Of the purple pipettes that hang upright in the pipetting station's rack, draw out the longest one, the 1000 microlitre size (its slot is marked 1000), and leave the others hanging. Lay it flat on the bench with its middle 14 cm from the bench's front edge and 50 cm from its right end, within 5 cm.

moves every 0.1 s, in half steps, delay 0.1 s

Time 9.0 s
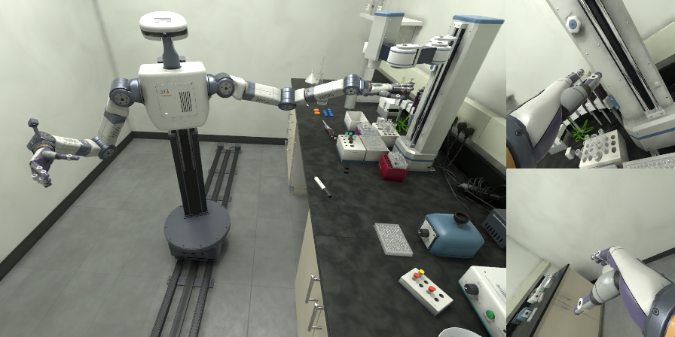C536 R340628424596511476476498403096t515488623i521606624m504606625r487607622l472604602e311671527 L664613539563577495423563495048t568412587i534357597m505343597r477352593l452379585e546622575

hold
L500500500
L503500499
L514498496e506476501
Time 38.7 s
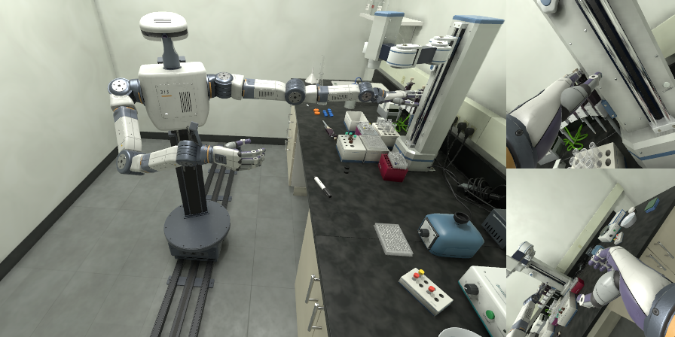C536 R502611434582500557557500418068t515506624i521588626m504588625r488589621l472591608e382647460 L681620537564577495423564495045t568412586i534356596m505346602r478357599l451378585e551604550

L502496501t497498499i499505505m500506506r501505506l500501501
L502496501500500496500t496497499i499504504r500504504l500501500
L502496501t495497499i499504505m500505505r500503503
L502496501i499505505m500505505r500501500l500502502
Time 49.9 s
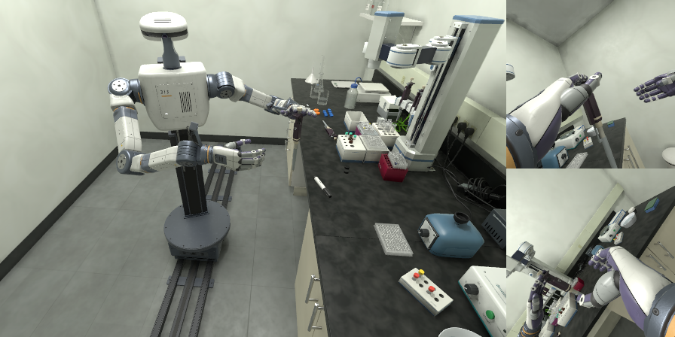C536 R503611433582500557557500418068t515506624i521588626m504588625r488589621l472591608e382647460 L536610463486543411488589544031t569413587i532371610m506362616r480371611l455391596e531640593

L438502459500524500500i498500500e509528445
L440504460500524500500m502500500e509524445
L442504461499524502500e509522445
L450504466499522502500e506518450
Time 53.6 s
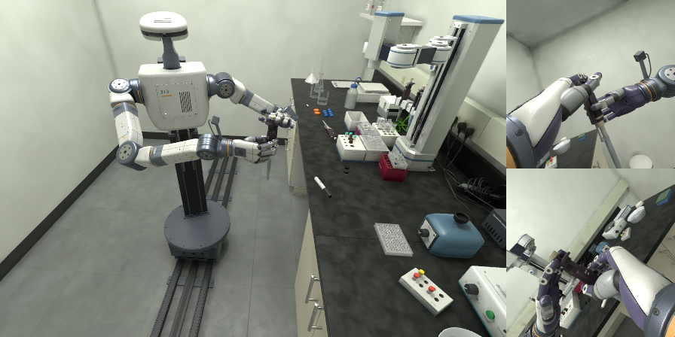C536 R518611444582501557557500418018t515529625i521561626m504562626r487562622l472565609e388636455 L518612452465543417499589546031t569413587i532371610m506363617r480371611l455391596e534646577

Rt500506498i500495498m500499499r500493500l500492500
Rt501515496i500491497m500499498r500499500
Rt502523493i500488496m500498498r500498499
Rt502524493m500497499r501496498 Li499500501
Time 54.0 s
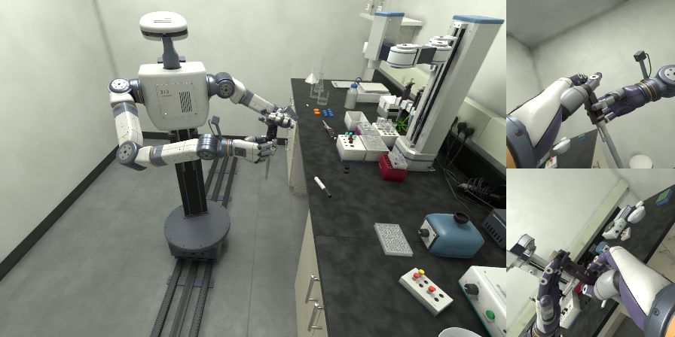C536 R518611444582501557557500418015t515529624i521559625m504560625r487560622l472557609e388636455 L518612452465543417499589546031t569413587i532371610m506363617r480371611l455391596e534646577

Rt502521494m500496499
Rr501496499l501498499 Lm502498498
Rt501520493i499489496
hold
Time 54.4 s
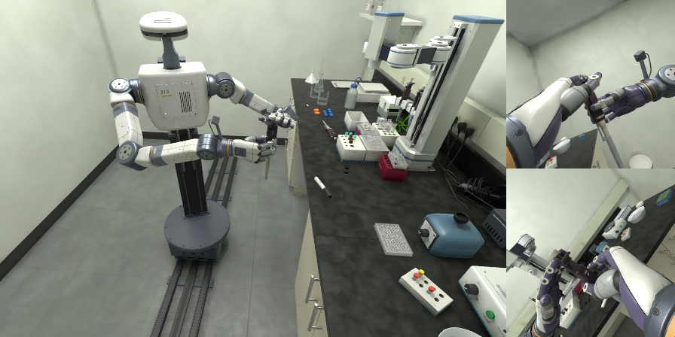C536 R518611444582501557557499418013t516531625i521559625m504559624r488559622l472556609e388637455 L518612452465543417499589546031t569413587i532371610m506363617r480371611l455391596e534646577

Li498501500
hold
L501498505i498502501
L504498516
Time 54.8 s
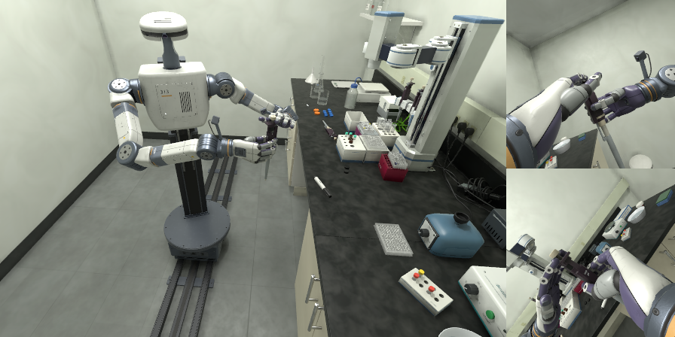C536 R518611444582501557557499418013t515531624i521559625m504559624r488559622l472556609e388637455 L518612452465543417499589546031t569413587i532371610m505363616r480371611l455391596e534646577

L510498527
L511500532498502499500i500501500
L514500531i501498498m500498499r499498499l500498499
L519500530500500500500i502497498m499499500
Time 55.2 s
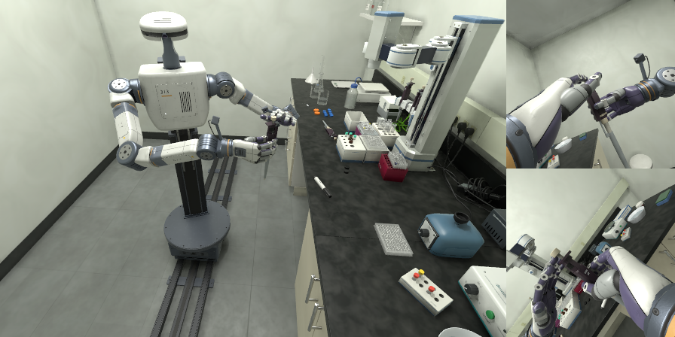C536 R518611444582501557557500418012t516532624i521559625m504559624r488558622l472556609e388637455 L520611458465542417499589546032t569413587i531372610m507360615r479370611l455391596e530650580

R496502495e491496495 L532502533505496499500i502494496m498496497r499495496l499496497
R484510488e478492487 L544502540510492499500
R468520476499500502500e462494482 L555506544514486496500i501495496m499495495r500494495l498496496
R450530463495502504500e451504485 L562508548518480497500
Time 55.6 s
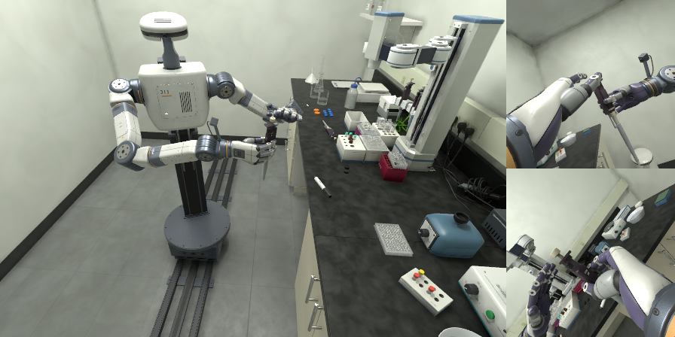C536 R515613442582501557557500418012t516532624i521559625m504559624r488558622l472556609e384636453 L528612465469547417498586550037t569413587i533366606m505356611r478365607l453386593e529648587

R439538450489504507500r500496498e444508485 L560510545521476496500i500496497m500496497r500496497l499497497
R432546439483508513500 L550510537521474496500i500498498
R430550433477510519500 L538510527516478496500i500499498m500498499r500499499l500498499
R430548430473510521500 L527506518511484497500
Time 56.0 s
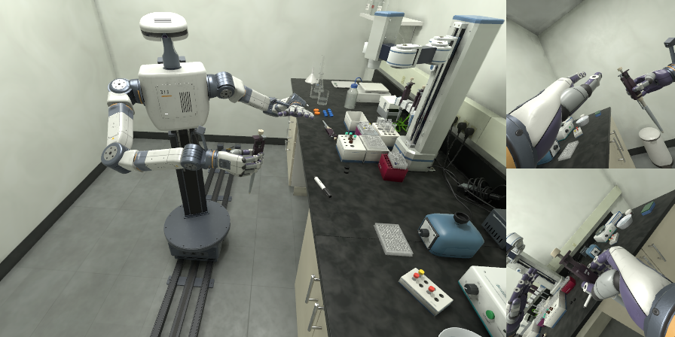C536 R502622431584513552553496415012t516532624i521559625m504559624r487558622l472556609e372636450 L539615472483558420491579560041t569413587i533363603m505352608r478361604l452383590e529640597

R428546429472512523500 L517504510508490498500e500478519
R425544430472512523500 L509502505e502484513
R422542431471512522500
R420542431471512522500
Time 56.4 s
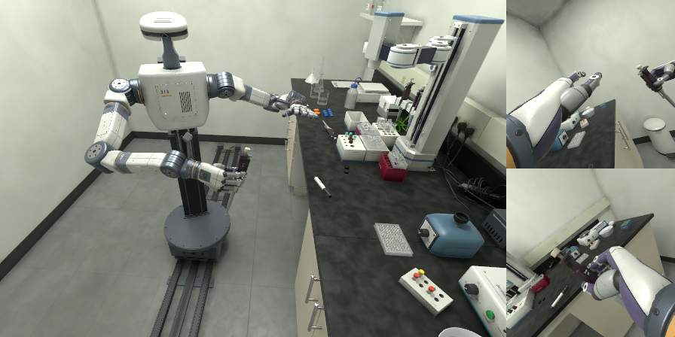C536 R488632417584535541548487413012t516532624i521559625m504559624r487558622l472556609e360633448 L541615474487561422489577562041t569413587i533362602m505352608r478361604l452383590e529637600

R419536433472512523500
R418534435472512523500t500519493m500496498e439478494
R414532437472512523500e437478497
R411530438472512523500e439482501
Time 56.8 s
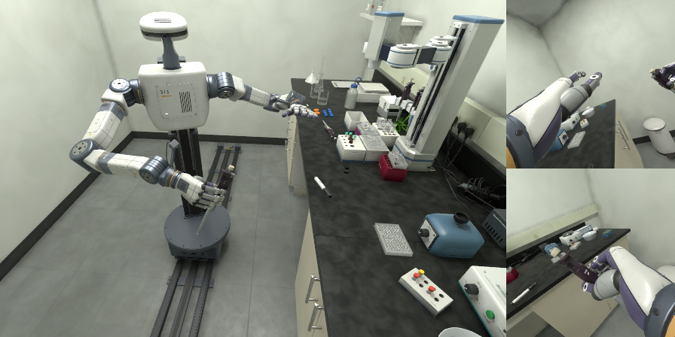C536 R471640403580554525543478413012t516532624i521559625m504559624r487558621l472556609e348630447 L541615474487561422489577562041t569413587i533362602m505352608r478361604l452383590e529637600

R412524441473512521500e441484505
R409524442473512521500e443484506
R408520443473512521500t499519494l499500500
R405518444473512521500
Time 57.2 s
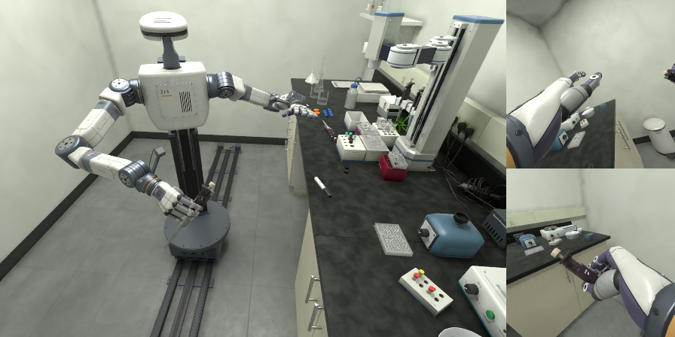C536 R453645391572568508540468414012t516531624i521559625m504558624r487558621l472556609e337627448 L541615474487561422489577562041t569413587i533362602m505352608r478361604l452383590e529637600

R404514446473512521500
R402514449473512521500
R401508451472512523500
R400506453472512523500
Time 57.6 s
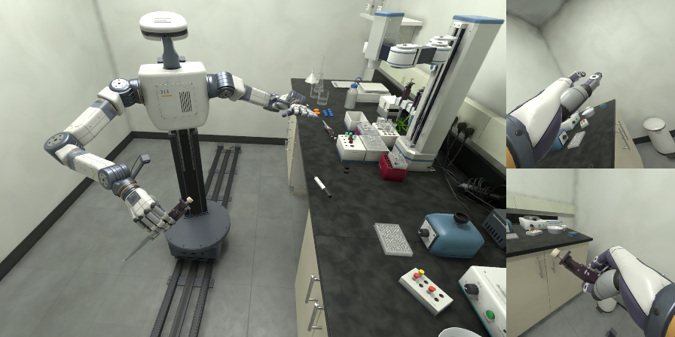C536 R434648380561578489538458418013t515531624i521559625m504558624r487558621l471556609e326626451 L541615474487561422489577562041t569413587i533362602m505352608r478361604l452383590e529637600

R399502454473512521500e448482518
R397502458473512521500
R396496459473512521500
R396492464472512523500
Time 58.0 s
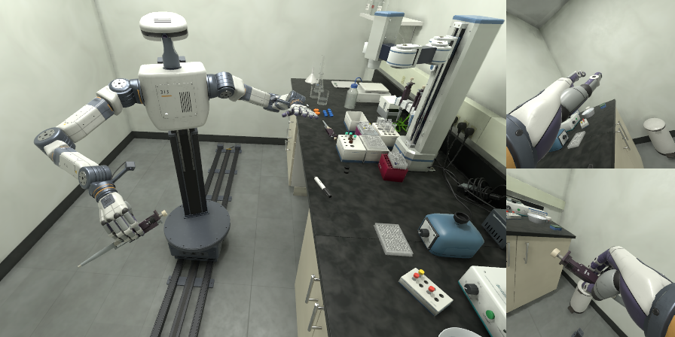C536 R413648371548583470539450423013t516531624i521559625m504558624r487558621l471556609e316623455 L541615474487561422489577562041t569413587i533362602m505352608r478361604l452383590e529637600

R401490467473510521500
R411492473477510519500i500489497l501500500
R425492477481508517500
R445492483486506512500
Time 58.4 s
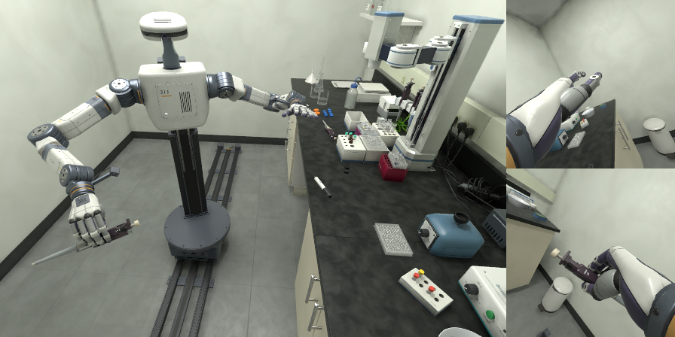C536 R395647365534582454541443429013t516531624i521559626m504558624r487558621l472556609e308622460 L541615474487561422489577562041t569413587i533362602m505352608r478361604l452383590e529637600

R465496489490504508500
R484498495
hold
hold
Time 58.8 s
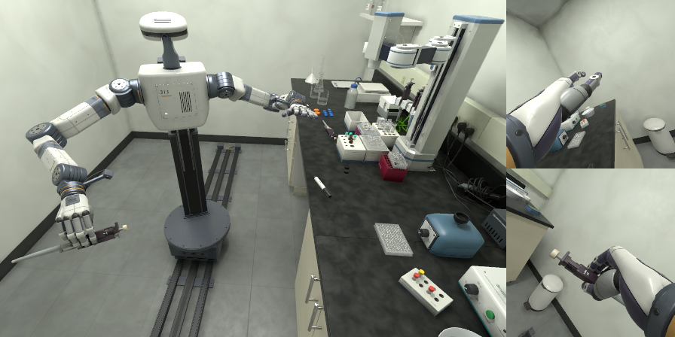C536 R390646363530581450542442430013t515531624i522559626m504558624r487558621l472556609e306622462 L541615474487561422489577562041t569413587i533362602m505352608r478361604l452383590e529637600

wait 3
B503499504
B506498512
R501500498 B511496522
B515495530
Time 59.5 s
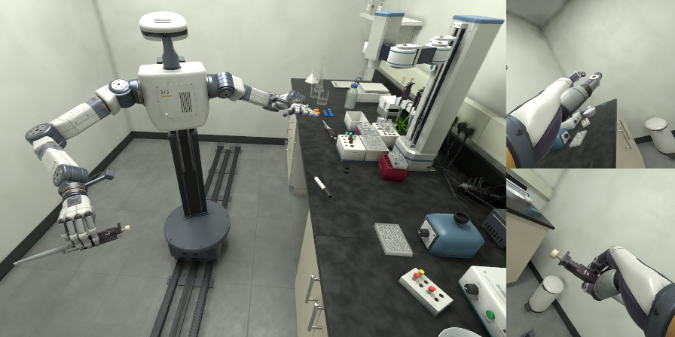C536 R396646361532581451544441432013t515531624i522559626m504558624r487558621l472556609e309622456 L544615476490561421487577562041t569413587i533362602m505352608r478361604l452383590e527637601

B519493538
B523490546
B527487554
B531484560
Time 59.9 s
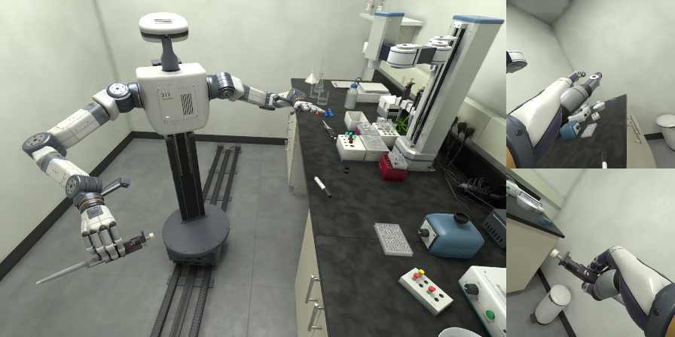C536 R421646351538581456552441438013t515531624i522559626m504558624r487558621l472556609e322622434 L552615484500561421479577560041t569413587i533362602m505352608r478361604l452383590e520637606

B534481566
B537478572
B538474576
B538470579
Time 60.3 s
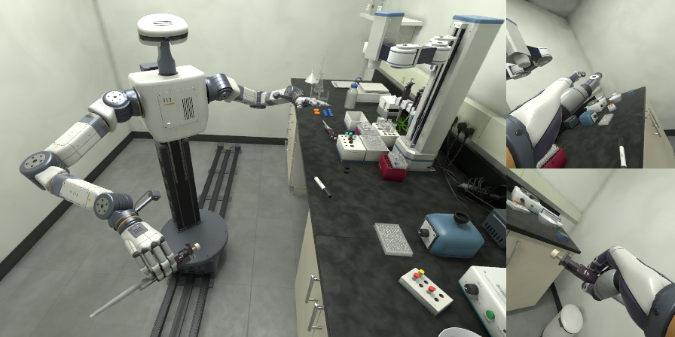C536 R460646340546581465564442450013t515531624i522559626m504558624r487558621l472556609e346622402 L561615498516561423467577554041t569413587i533362602m505352608r478361604l452383590e504637611

B539466583
B538463585
B536460585
B533458584
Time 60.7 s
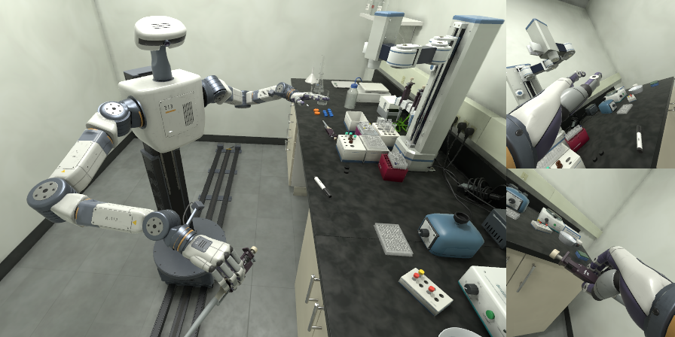C536 R502646337553581477574442467013t515531624i522559626m504558624r487558621l472556609e377622369 L562615514535561429455577545041t569413587i533362602m505352608r478361604l452383590e479637610

B531456585
B528455583
B523456579
B519458575
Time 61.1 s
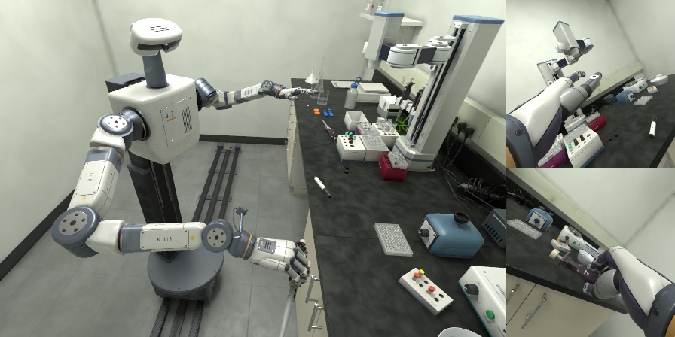C536 R538646343557581490580442486013t515531624i522559626m504558624r487558621l472556609e409622345 L554615530551561439446577533041t569413587i533362602m505352608r478361604l452383590e450637603

B515460572
B511463565
B509467559
B507471552
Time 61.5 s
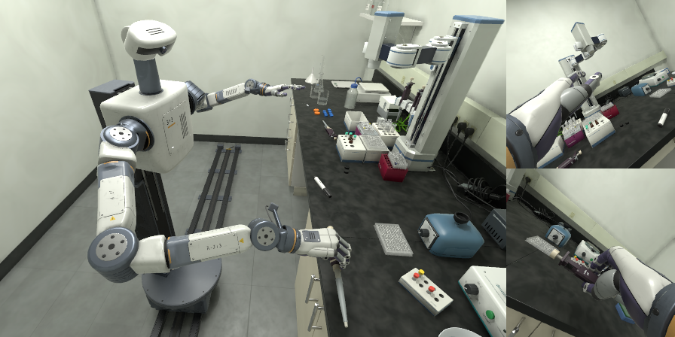C536 R562646356558581502581442502013t515531624i522559626m504558624r487558621l472556609e435622332 L540615542562561450440577521041t569413587i533362602m505352608r478361604l452383590e425637594

B504475545
B503480537
B502485529
B500489520
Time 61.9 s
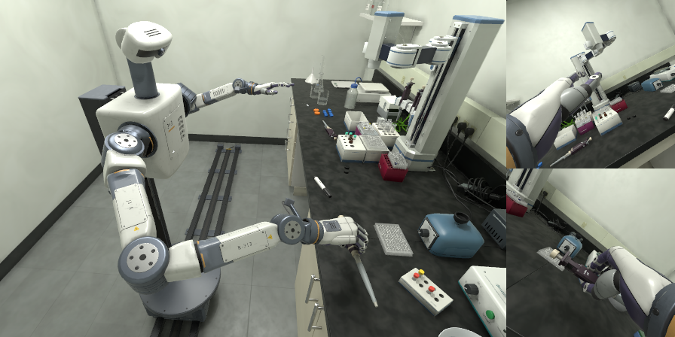C536 R573646366558581508580442511013t515531624i522559626m504558624r487558621l472556609e449622328 L530615549567561458438577514041t569413587i533362602m505352608r478361604l452383590e410637587

Rt499519494i499489496r501496498l499499500 B500494511
hold
hold
hold
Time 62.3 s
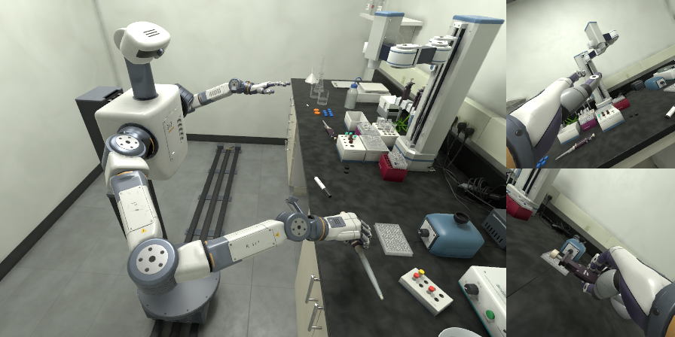C536 R575646368558581510580442513013t515531624i521558626m504558624r488557621l471556609e452622327 L528615550568561459438577513041t569413587i533362602m505352608r478361604l452383590e407637585

hold
hold
hold
hold
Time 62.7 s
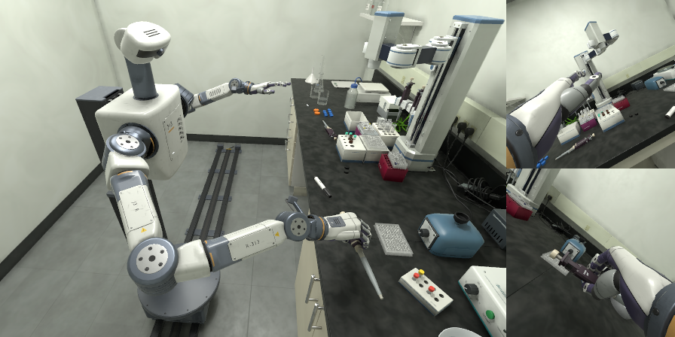C536 R575646368558581510580442513013t515531624i521558626m504558624r488557621l471556609e452622327 L528615550568561459438577513041t569413587i533362602m505352608r478361604l452383590e407637585

hold
R508510507
R516524512500498500500
R528544519r500497499l501500500
R537554524500496500500
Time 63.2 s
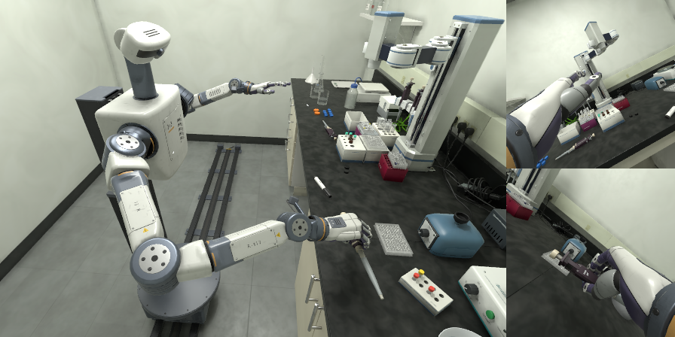C536 R577649370558581510580442513013t515531624i521558626m504558624r488557621l471556609e454624329 L528615550568561459438577513041t569413587i533362602m505352608r478361604l452383590e407637585

R542560527
R540556526498498499500
R532548521498498499500
R520538514
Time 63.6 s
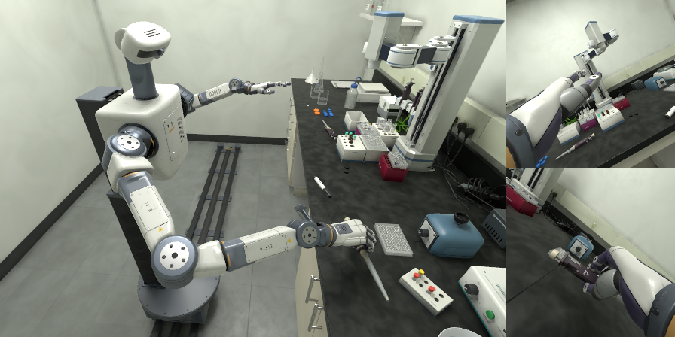C536 R584660375557581511580442515013t515531624i521558626m504558624r487557621l472556609e461630337 L528615550568561459438577513041t569413587i533362602m505352608r478361604l452383590e407637585

R512530507
R507528504
R506526501
R507526500
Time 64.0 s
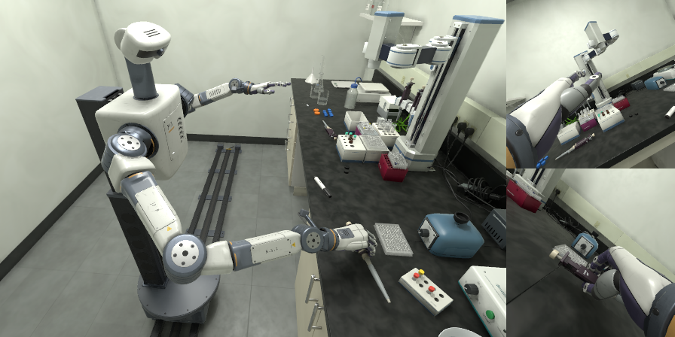C536 R587666376557581511580442516013t515531624i521558626m504558624r487557621l472556609e463633340 L528615550568561459438577513041t569413587i533362602m505352608r478361604l452383590e407637585

R506526501
R505524503
R502516501
hold
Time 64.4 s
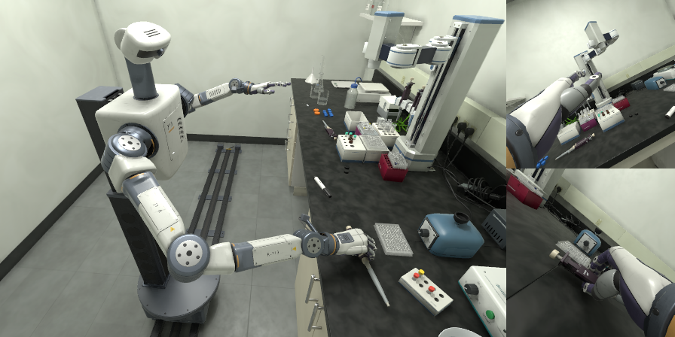C536 R588671376558581511580441516013t515531624i521559626m504558624r487557621l472556609e464635342 L528615550568561459438577513041t569413587i533362602m505352608r478361604l452383590e407637585

R500502500500500500500
R500502500
hold
R499504497t499510497i499495498m500498499r500498499
R498504496t500499500i500499500m500499500r500499500
R495504497t500498500i500502500m500502500r500502500l500502500
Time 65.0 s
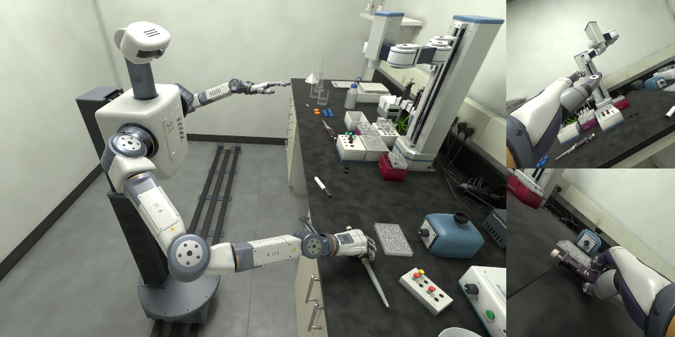C536 R588671376558581511579441515013t516531624i521560626m504559624r487558621l472556609e464635342 L528615550568561459438577513041t569413587i533362602m505352608r478361604l452383590e407637585

R495502497t499496500i500503500m500504500r500504500l500504500
R492502498t499497500i500501499m500502499r500502500l500503500
R492498498t499494501i500502500m500503500r500503500l500504500
R492498498t499489501i500509500m500507501r500509500l499512500
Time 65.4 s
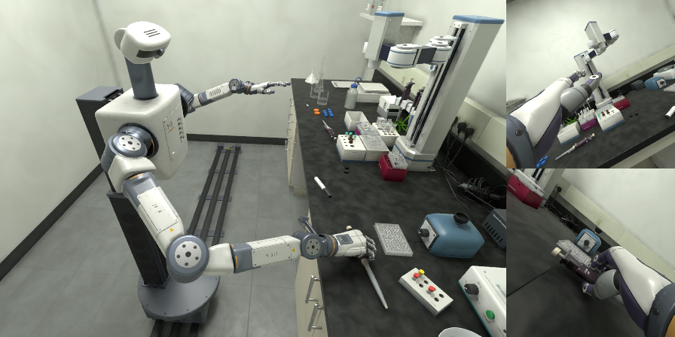C536 R587672376558581511579441515016t516531624i521563626m504562624r487561621l472559609e462636341 L528615550568561459438577513041t569413587i533362602m505352608r478361604l452383590e407637585

R494496499t499488501i500508500m500507501l499512500
R494498499t499486500i500508499m500508501r500510500l500512500
R494498499t499486500m500505500
R495500497t499484500i500505500m500506500r500506500l501506500
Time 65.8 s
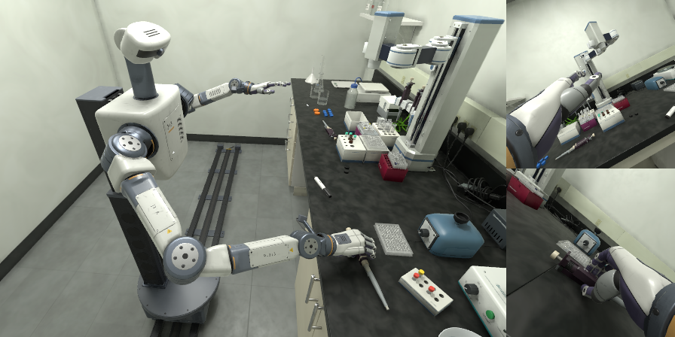C536 R586670376558581511579441515033t515523624i521572625m504570625r487572621l472573609e461636340 L528615550568561459438577513041t569413587i533362602m505352608r478361604l452383590e407637585

R495500497t499486500
R492494498t499485500i500504500m500505500r500504500l501505500
R488482497502500501500t499486500l500503500
R481468496t500485500i500504500m500505500r500505500l500505500
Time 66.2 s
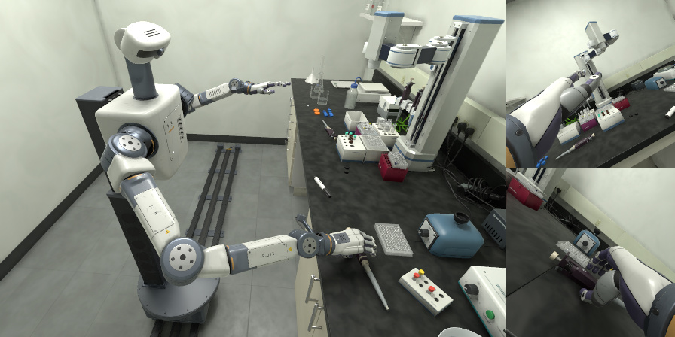C536 R584669375558581511579441515048t515513623i521577625m504576625r487577621l473579609e460635338 L528615550568561459438577513041t569413587i533362602m505352608r478361604l452383590e407637585

R477456496l500503500
R469448493t501503501i500504500m500504500r500505500l500504500
R457444491t501508501i500503500
R443438487t500506501i500505500m500504500r500504500l500504500e453462454
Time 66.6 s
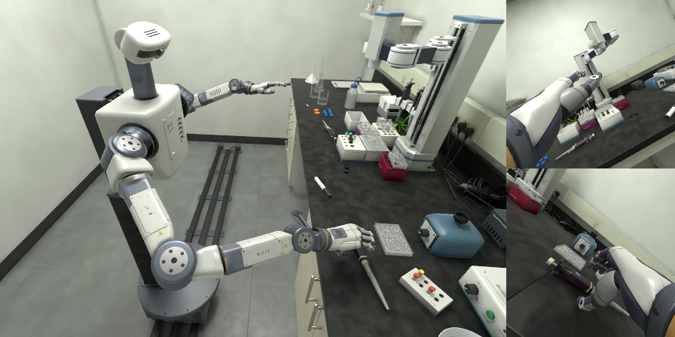C536 R579661374558581511580441515062t515504624i521581625m504581625r487582622l472584609e455631333 L528615550568561459438577513041t569413587i533362602m505352608r478361604l452383590e407637585

R428432485t500502500
R423430485t500498500i500505500m500505500r500504500
R427436487i500503500l500501500
R442448489t500497500i500503500m500503500r500503500l501501500
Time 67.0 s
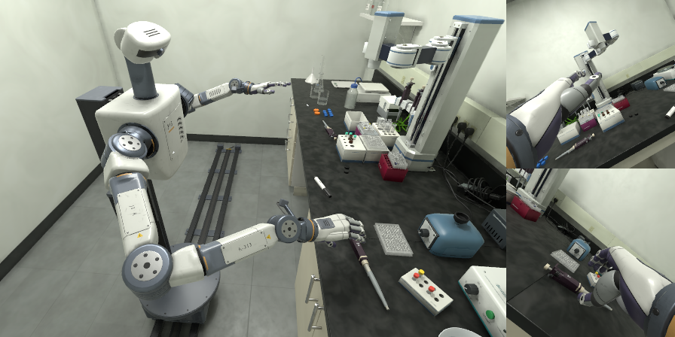C536 R566648371558581511579441515063t515508624i521586625m504586625r487586622l472587609e443623324 L528615550568561459438577513041t569413587i533362602m505352608r478361604l452383590e407637585

R457462491
R474476494t500499500l500502500
hold
hold
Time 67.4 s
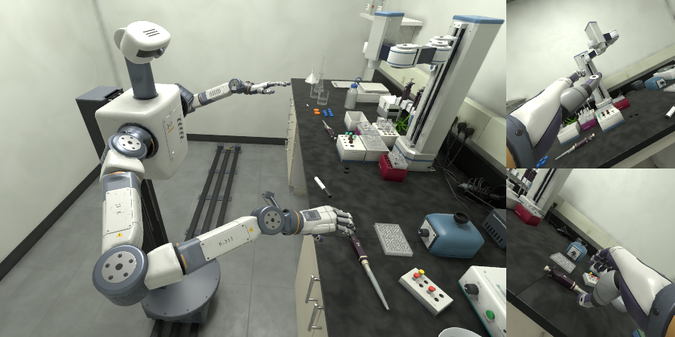C536 R558641370558581511579441515067t515506624i521588625m504588625r487588622l473590609e438619320 L528615550568561459438577513041t569413587i533362602m505352608r478361604l452383590e407637585

hold
hold
hold
hold
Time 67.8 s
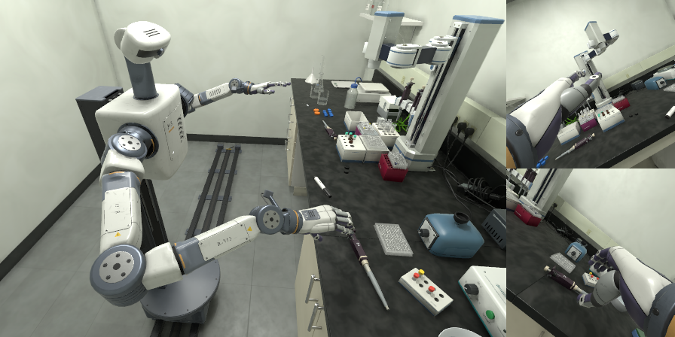C536 R558641370558581512580441515067t515506624i521588625m504588625r487588622l473589609e438619320 L528615550568561459438577513041t569413587i533362602m505352608r478361604l452383590e407637585

hold
hold
hold
hold
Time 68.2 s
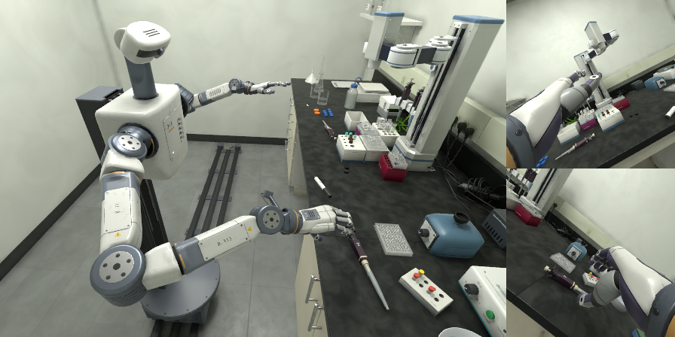C536 R558641370558581512580441515067t515506624i521588625m504588625r487588622l473589609e438619320 L528615550568561459438577513041t569413587i533362602m505352608r478361604l452383590e407637585

hold
hold
hold
hold
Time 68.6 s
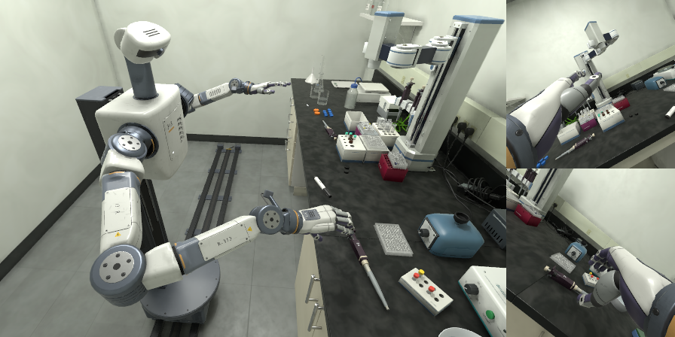C536 R558641370558581512580441515067t515506624i521588625m504588625r487588622l473589609e438619320 L528615550568561459438577513041t569413587i533362602m505352608r478361604l452383590e407637585

done
